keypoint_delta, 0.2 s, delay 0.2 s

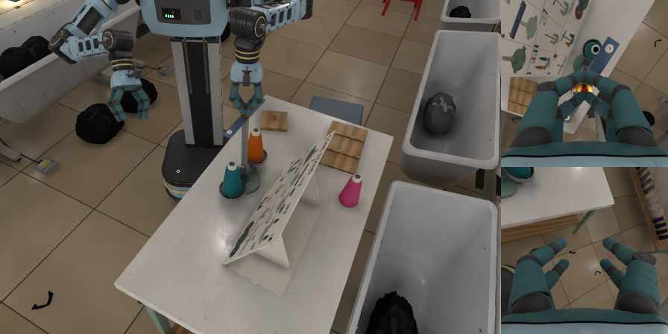R -342 691 821, 16 76 -63, -70 -36 -62, 50, tips 18 -33 131, 19 33 131, -19 33 131, -19 -33 131. L 6 598 758, 0 98 -17, -100 0 3, 0, tips 19 6 131, 19 -6 131, -19 -6 131, -19 7 131. Base. Camera 942, 2 74 67, 100 -3 0

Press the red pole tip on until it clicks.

R500500500503502503497498497t500500500i500500500m500501500r500499500 L499510500496499500505499500t500497498i500506497m500504498r500495498 B500500500
